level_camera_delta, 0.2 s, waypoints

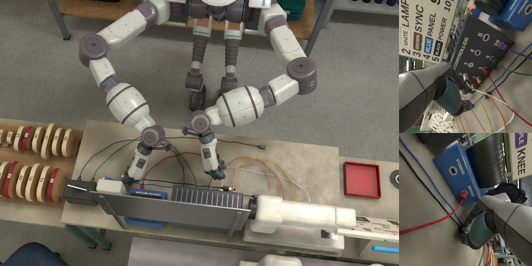R -301 1737 594, -58 82 1, -16 -11 -98, 8, tips 20 38 153, 24 78 155, 9 54 93. L 118 1625 579, 57 81 -13, 8 10 99, 8, tips 22 -38 153, 24 -78 155, 9 -54 93. Base. Camera 1757, 1 91 42, 100 -1 0

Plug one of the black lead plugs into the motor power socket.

R508502498500500500501t502500500i500500500m500500499 L500498500500501500501t500500500m500500500 B500500500
